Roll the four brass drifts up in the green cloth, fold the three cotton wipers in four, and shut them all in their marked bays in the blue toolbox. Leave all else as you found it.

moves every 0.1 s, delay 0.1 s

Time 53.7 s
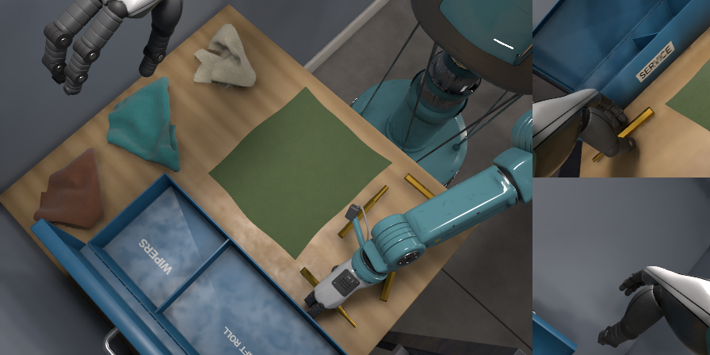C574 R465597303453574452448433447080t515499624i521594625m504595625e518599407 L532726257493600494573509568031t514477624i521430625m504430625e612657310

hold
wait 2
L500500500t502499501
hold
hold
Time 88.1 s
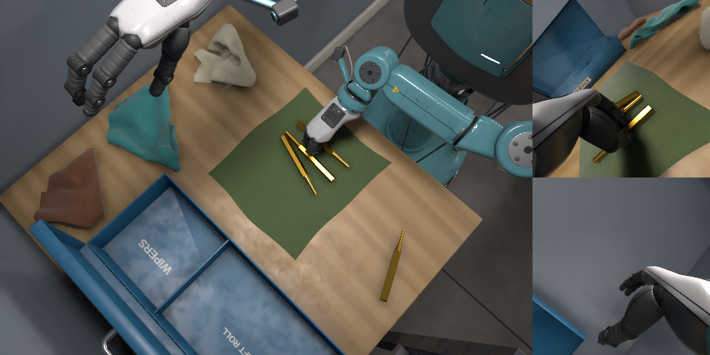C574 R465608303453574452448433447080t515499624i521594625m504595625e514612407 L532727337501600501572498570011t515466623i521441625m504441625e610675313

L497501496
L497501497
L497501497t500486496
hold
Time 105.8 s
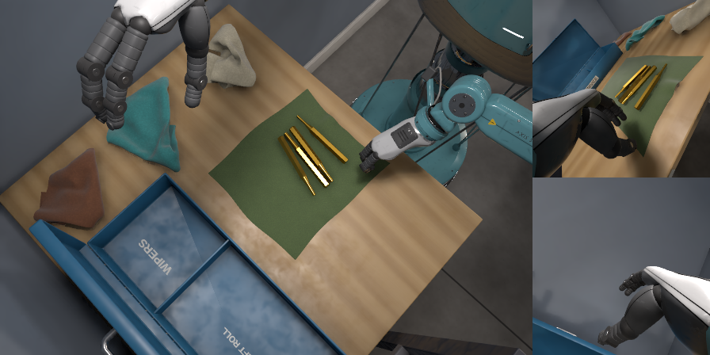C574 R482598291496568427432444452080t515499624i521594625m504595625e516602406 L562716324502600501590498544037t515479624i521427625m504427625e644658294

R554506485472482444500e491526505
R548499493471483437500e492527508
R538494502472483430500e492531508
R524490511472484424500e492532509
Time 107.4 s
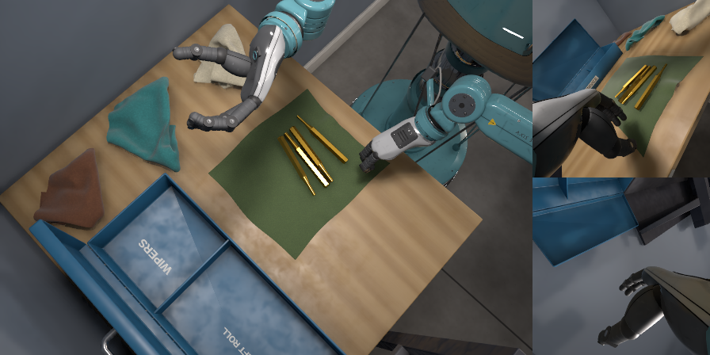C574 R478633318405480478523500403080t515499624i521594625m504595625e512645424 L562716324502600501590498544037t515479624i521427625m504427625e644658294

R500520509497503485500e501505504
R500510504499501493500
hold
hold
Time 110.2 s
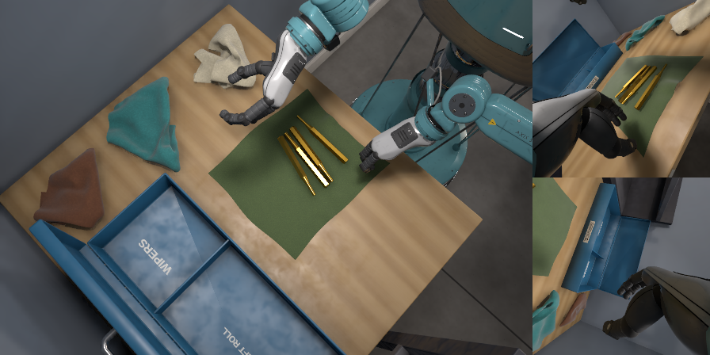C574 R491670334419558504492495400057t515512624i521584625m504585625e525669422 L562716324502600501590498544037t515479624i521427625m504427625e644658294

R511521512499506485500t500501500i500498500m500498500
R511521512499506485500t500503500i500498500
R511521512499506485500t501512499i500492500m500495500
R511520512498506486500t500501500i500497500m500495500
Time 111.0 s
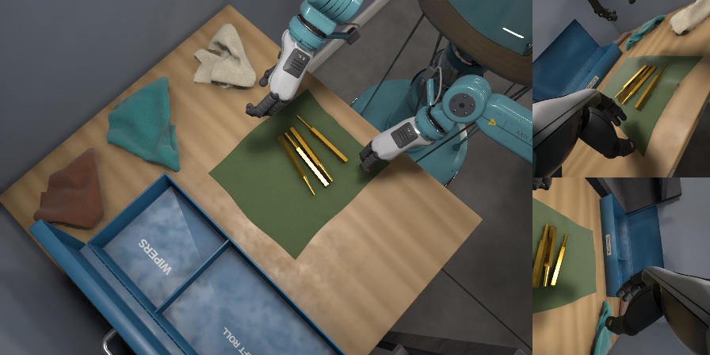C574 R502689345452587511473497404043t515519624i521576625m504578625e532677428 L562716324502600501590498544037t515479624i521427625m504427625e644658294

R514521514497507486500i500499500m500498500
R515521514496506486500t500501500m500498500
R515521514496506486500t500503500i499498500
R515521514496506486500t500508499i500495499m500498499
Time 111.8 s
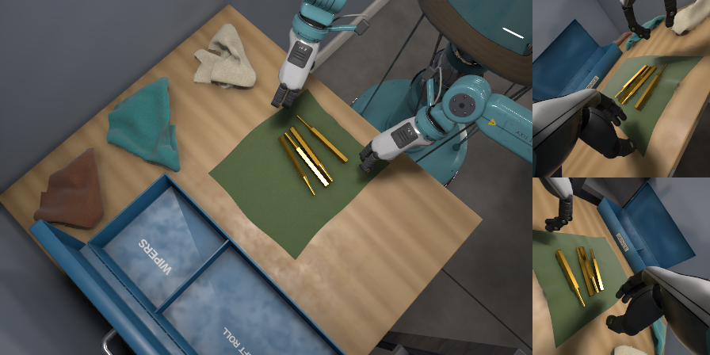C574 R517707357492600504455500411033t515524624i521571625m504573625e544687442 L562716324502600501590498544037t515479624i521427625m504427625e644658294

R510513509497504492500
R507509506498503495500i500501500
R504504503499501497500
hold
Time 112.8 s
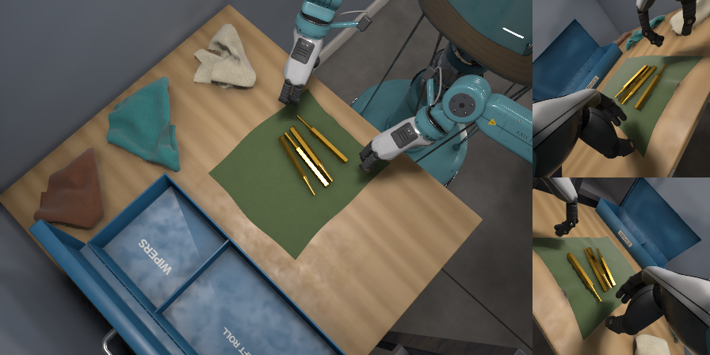C574 R521712360501600501449501414037t515521625i521573625m504573625e549689447 L562717324502600501590498544035t515478624i521428625m504428625e644659294

R506513506500509500500t500502500i500498500m500498500 L499509499500498500500t500492499i500504499m501503499
R505514505501508500500t500505499i500497499m500498499 L499510499t500499500i500500501m501500500
R504515504501507500500t500499500i500500501m500499500 L499510500500499500500t500494499i500504499m500502499
R503516503t500499500 L500510499t500503501i500500501m500500501
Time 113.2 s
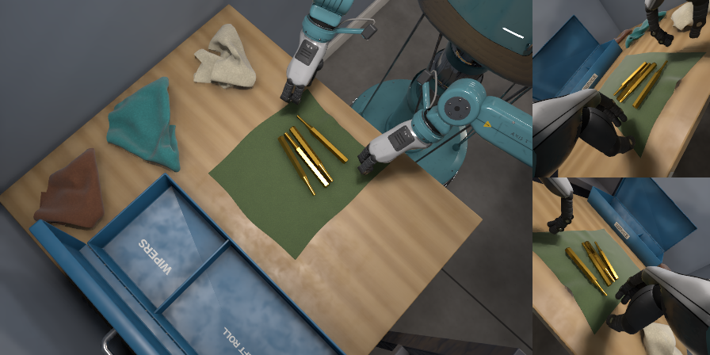C574 R523717362501600501439502420030t515525624i521570625m504570625e555691448 L561721324502600501589498546029t515474624i521430625m504430625e644661295

R502516502500502501500 L500510500
R501514501 L500509500
R500513501 L500508500
R500510500 L500506500
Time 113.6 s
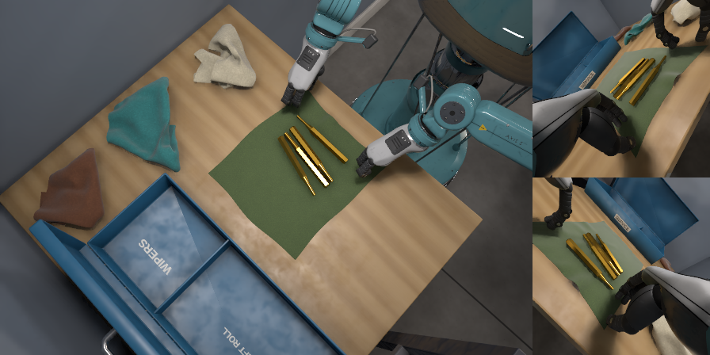C574 R524724363501600501437502422032t515524624i521570626m504570625e557692450 L561725324502600501589498546031t515476624i521430626m504430626e644663296

R500507500 L500504500
L500502500
R500501500
hold
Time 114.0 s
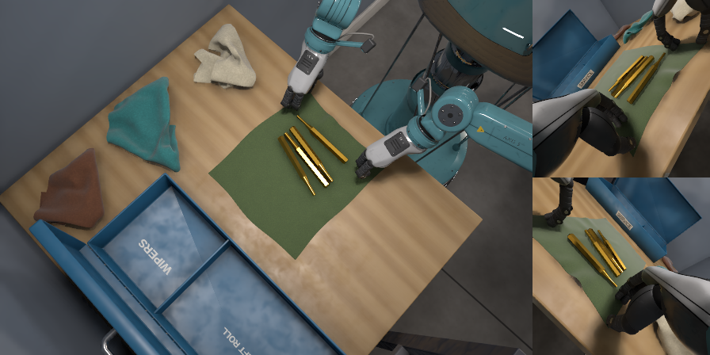C574 R524726363501600501437502422032t515523624i521570626m504570625e558692450 L561726324502600501589498546031t515476624i521430626m504430626e644663297

hold
R500501500 L500501500
R500502500 L500502500
R500502500
R500502500i500500499 L500502500
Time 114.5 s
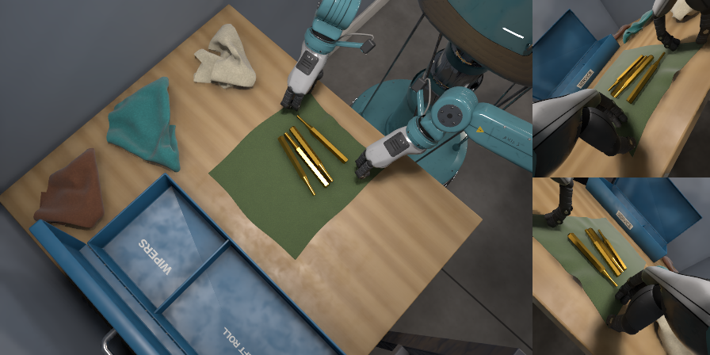C574 R523727363501600501437501422032t515523624i521570626m504570625e558692450 L561727324502600501589498546031t515476624i521430626m504430626e644663297

R500503500 L500502500
L500503500
L500504500
R501503501 Li500499500
hold
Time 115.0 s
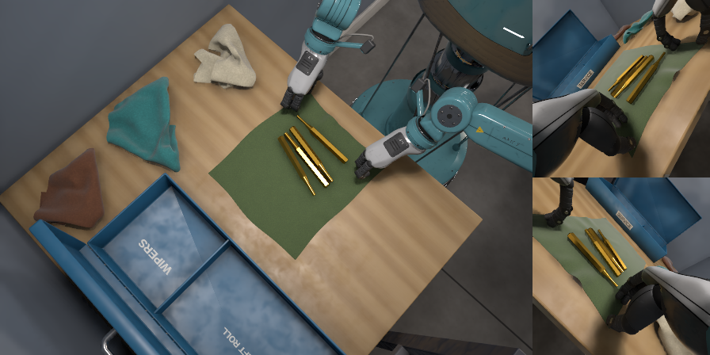C574 R523727363500600501437501422032t515523624i521570625m504570625e558692450 L561727324501600501589499546030t515476624i521431625m504431625e644664297

Li500498500
R500503500
Ri500499501 Li500497500m499499500
Rm500501501
Ri500500501m500501500 Lt500496499i500501500m500501500
Rt501512498i500494498m500496499 Lt501489497i500506499m500503499
Rt502523494i500486496m500492498 L501503500t502482496i500511498m501506499
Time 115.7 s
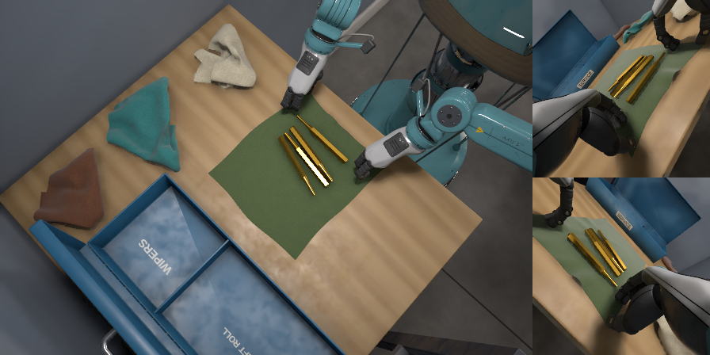C574 R523727363500600501437501422031t515523624i521569626m504570625e558692450 L561727324501600501589499546029t515475624i521431625m504431625e644664297

Rt502527491i500483494m500490497 Lt502480494i500513497m500506498
Rt502524491i499484495m500491497 Lt502478491i499515495m500508497
R500500500500500500500t501511496i499492498m500494499 L500500500500500500500t499512504i500495502m500499502
Lt499508504i500496502m500499502
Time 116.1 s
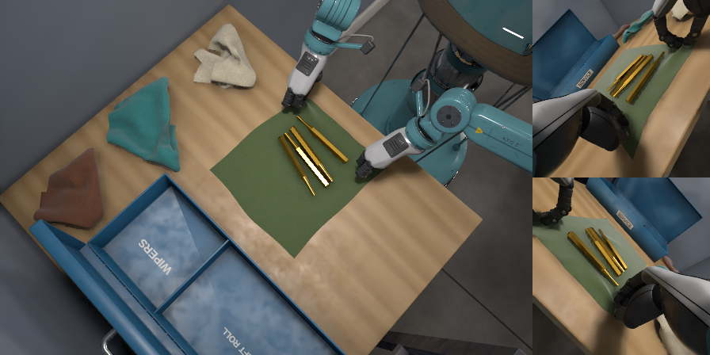C574 R524727363500600501437501422000t516545619i521558622m504559622e558692450 L561727324502600501589498546000t517453618i520444622m504438622e644664297

Rt502510496i500490497m500497500 Lt500499501i500503500m500501501
Rt502511496i500489497m500496500 Lt502480492i500514495m500507498
Rt502512495i500488496m500496499 Lt502480492
Rm500496499 Lt499513504i501493503m500498502
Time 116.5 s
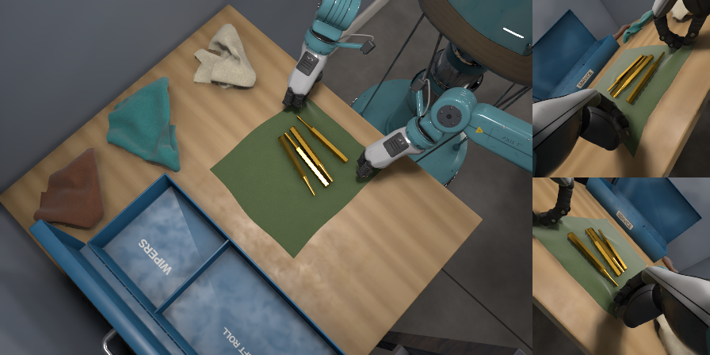C574 R523727363500600501437501422000t516545620i521558623m504556623e558692450 L561727324501600501589498546000t516454620i521445622m504441623e644664297

Rt501507498i499491497m500498500 Lt499519505i500489503m500492503
Rt500502500i499494499m500500501
Rt500499501i500497499m500501501 Li500492501m500493501
Rt500498501i500497499m500501501 Li500494501
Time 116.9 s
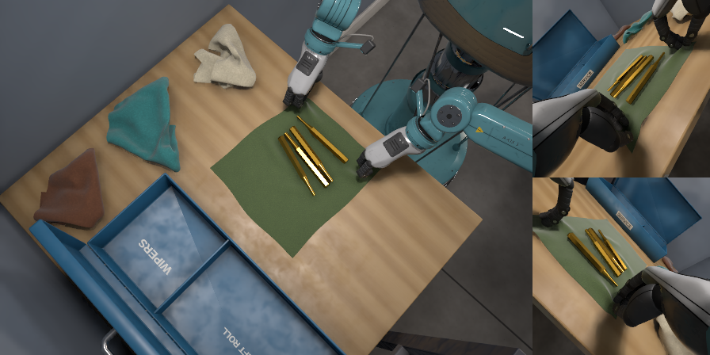C574 R524727363500600501437501422000t516544621i521557624m504556623e558692450 L561727324501600501589499546019t515470624i521437625m504436625e644664297

Rt500497502i500498500 Lm500496501
Rt500496502i500500501m500501501 Li500496501
Rt500496502i500501501m500501501 Li500496501
hold
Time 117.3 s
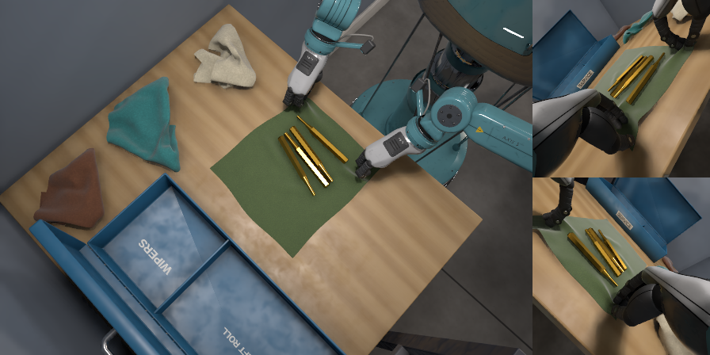C574 R523727363500600501437501422002t516540623i521557624m504557624e558692450 L561727324501600501589499546024t515472624i521434625m504433625e644664297

Rt500498501
hold
Rt500498501
Lm500499501
hold
Li501498500
Lm500499500
Rt500504498i500496499m500498499 Li501499500
R500502500t501515494i499489496m500494498 Lm500499500
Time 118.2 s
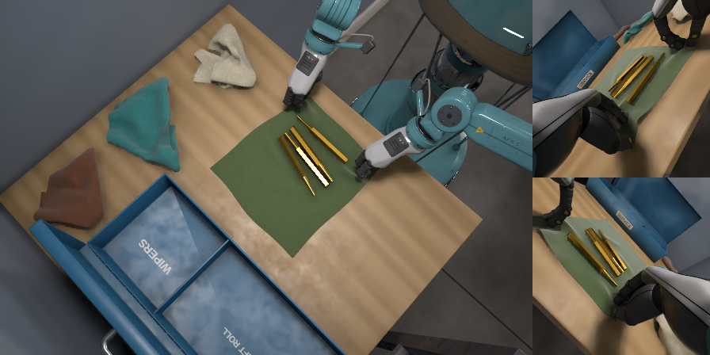C574 R523727363500600501437501422003t516539624i521557625m504557625e558692450 L561727324501600501589499546024t515472625i522433625m504434625e644664297

R500503500t503526488i499482493m501491496 L500503500i500500501m500500501
Rt504528485i499481491m501491495
Rm501492496 Li500500501
L501504500
R500503501t504527486 Li499500500
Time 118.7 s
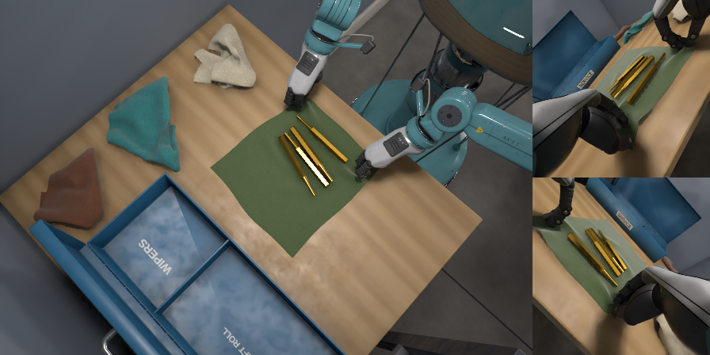C574 R524727363500600501437501422000t515543622i520555624m505553623e558692450 L561727324500600501589499546023t515472625i522434626m504434626e644664297

Ri500481491
Rt504528486i500480491 Li499500499m499499500
Rm500492497 L501503500i500500499
R499504501 Lt500495500i500506500m500505500
Rt505528485m500491496 L501503500i500504500
R499503501 Lt500495500i500504500
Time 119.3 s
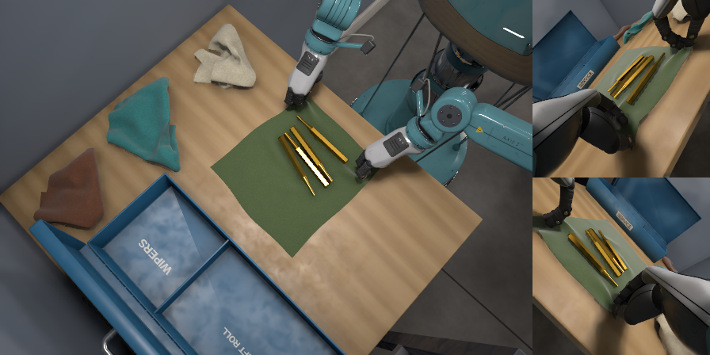C574 R524727363500600500437500422000t514543623i519555624m504552624e558692450 L561727324501600501589499546017t515469625i521437626m504438625e644664297

Rt505529485 L501504500t500495500i500506500m500505500
Ri501479490 Lt500495500m500505500
Lt500495500i500505500m500505500
Lt500495500i500506500m500505500
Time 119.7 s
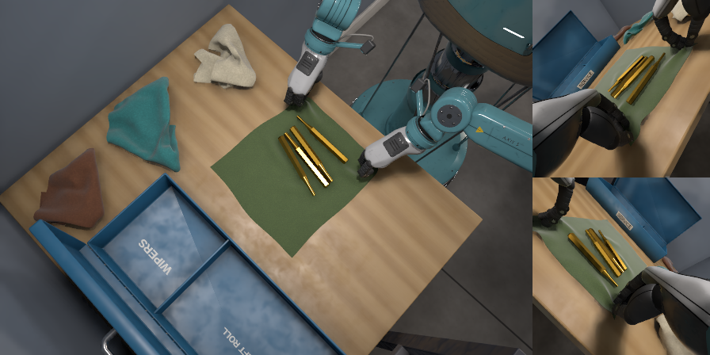C574 R524727363500600501437501422000t514543623i519555624m504552624e558692450 L561727324500600501589499546007t515465625i521443626m504443625e644664297

Lt500494500i500506500m500505500
Lt500493500i500506500m500505500
Lt500492500i500506499m500506500
Lt500491499i500506499m500506500
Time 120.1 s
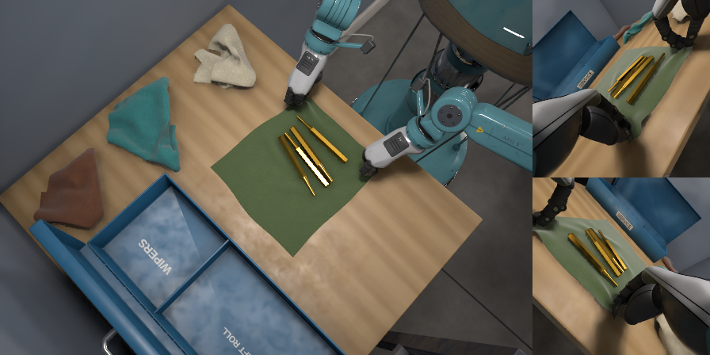C574 R524727363500600501437501422000t514543623i519555624m504552624e558692450 L561727324501600501589499546000t515461626i521449626m504448626e644664297

L500503499m500506500
Lt501482494i499511496m501506497
Lt503469488i498519492m501509495
Lt505460480i496526487m501511493
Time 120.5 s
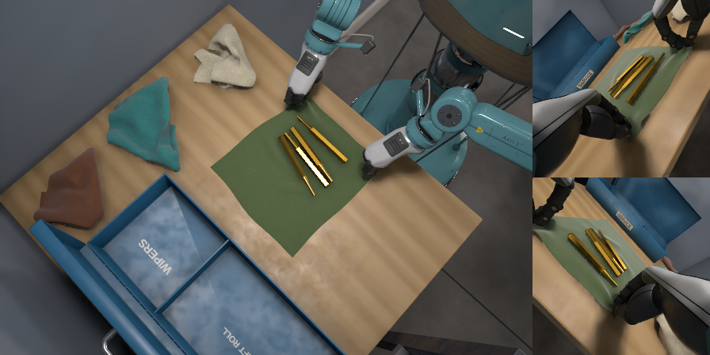C574 R524727363500600501437501422000t514543623i519555624m504552624e558692450 L561727324501600501589499546000t515457625i521450625m504453625e644664297

L500503499
L500503499t506462480
hold
hold
L500503499
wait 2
R500502500 L500502499
R500500500 L500500499
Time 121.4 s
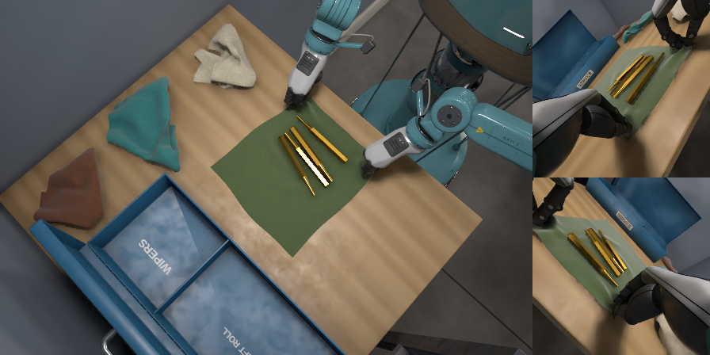C574 R524727363500600501437501422000t514543623i519555624m504552624e558692450 L561727324501600501589498546000t514455625i522452625m505454624e644664297

R499498500 L499498499
R498495499 L498495498
R497492498 L498492498
R497490497 L497490497
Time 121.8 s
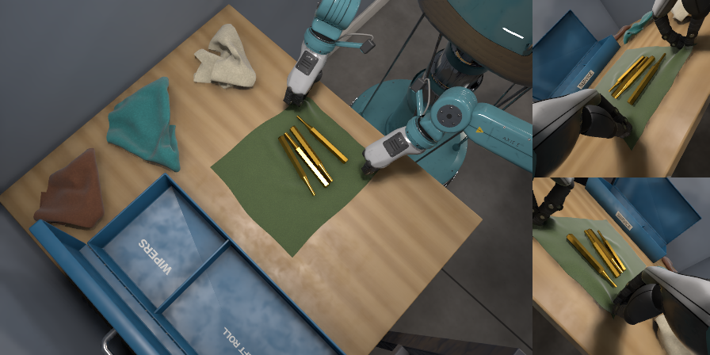C574 R523725362500600501437501422000t514543623i519555625m504552624e557692449 L561725323501600501589498546000t514455625i522452625m505454624e644663297

R496491496 L496491496
R496492495 L495492495t501500500i499498500m499496501
R497495497 L497495497t501502500
Li499499500
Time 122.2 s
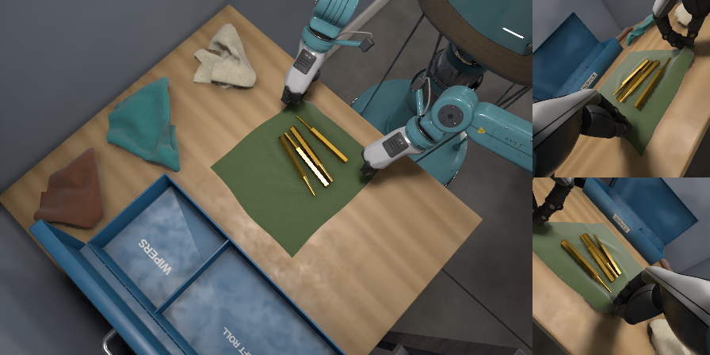C574 R521722361500600501437501422000t514543623i519555625m504552624e555692447 L559722322501600501589498546000t515457625i522449626m504452625e643661296

L500500500
Lt502488495i499508497m500502499
Lt501492497i499506498m500501499
Lt501495498i499504499m501500500
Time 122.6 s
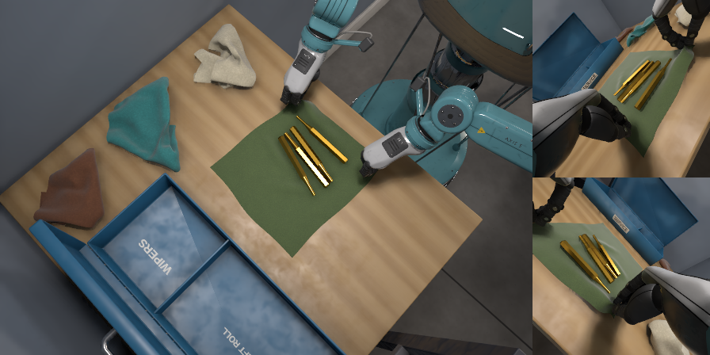C574 R521722361500600501437501422000t514543623i519555625m504552624e555692447 L559722322501600501589498546000t514456624i522449626m504451625e643661296

Lt501499499i500502499m500499500
Li500502499
Lt500499499
hold
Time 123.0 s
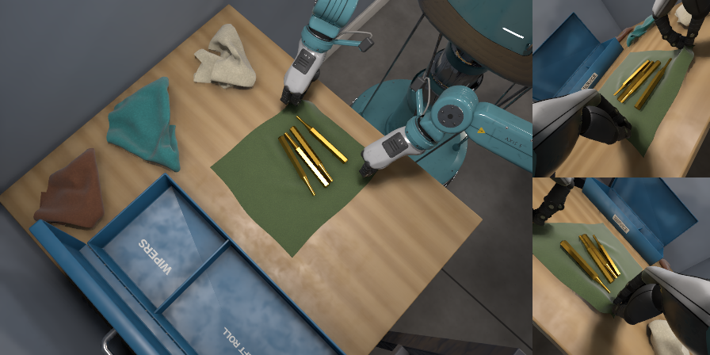C574 R521722361500600501437501422000t514543623i519555625m504552624e555692447 L559722322501600501589498546000t514459625i521451625m504451625e643661296

Li500499500
hold
hold
hold
Li501498500
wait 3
Li500497500
hold
L500500500500501500500t501499499i501494502m500499501
L499500501500503500500m500499500
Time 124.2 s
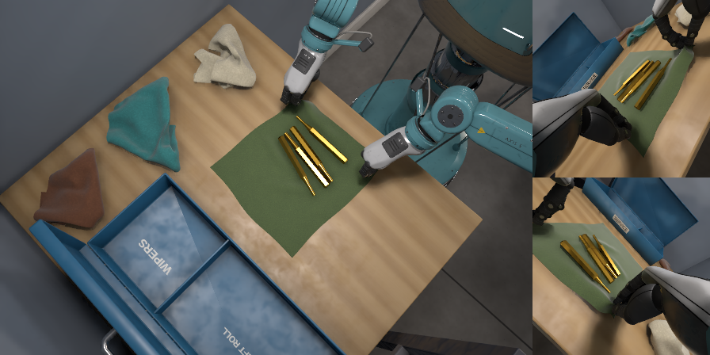C574 R521722361500600501437501422000t514543623i519555625m504552624e555692447 L559722322501600501589498546000t513460624i522451625m504450625e643661296

L499501501t500506500i501491501m500493501
Lt500507500i500493500m500496500
L500501501t500507500i499492500m500493500
L500501502i499495499m500497500
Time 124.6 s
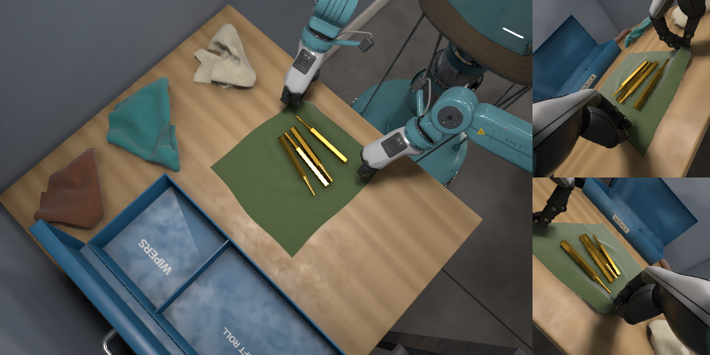C574 R521722361500600501437501422000t514543623i519555625m504552624e555692447 L559722322501600501590498544005t514464624i522444627m504445625e643661296

L499502502t501503500i499496499m500494500
Lt501508500i500493499m500490500
L500501501t500512500i500488499m500486500
L500502501t500515500i500485500m500485500
